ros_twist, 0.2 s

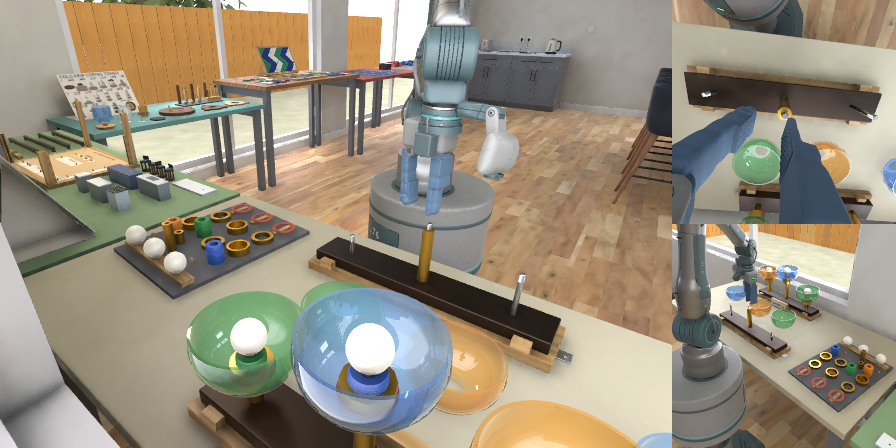R 283 314 203, 1 1 -100, -24 97 1, 36. Base. Camera 737 805 484, -43 -79 -44, -88 47 1

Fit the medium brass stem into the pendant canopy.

twist: {linear: {x: 0.149, y: -0.146, z: 0.048}, angular: {x: 0.01, y: 0.00, z: 0.08}}
gripper: {position: 0.036}
cmd_vel: {linear: {x: 0.000, y: 0.000}, angular: {z: 0.00}}
